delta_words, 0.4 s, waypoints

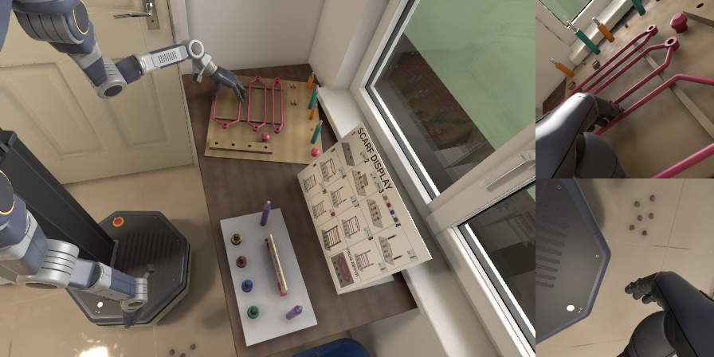R -381 1191 163, -81 58 8, 52 78 -36, 96, tips 15 -12 123, 21 106 124, 4 106 125, -13 107 122, -28 104 102. L -56 889 902, 6 100 0, -100 6 2, 96, tips 16 11 123, 21 -104 125, 3 -103 125, -13 -103 122, -27 -98 106. Base. Camera 1656, 10 85 52, 99 -12 0

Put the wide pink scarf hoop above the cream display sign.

R right 0 tipaway 0t500500500 L right 2 up 43 near 9 ccw 1 close 11t500487503i500505501m500504500r500502500l500498499 B500500500
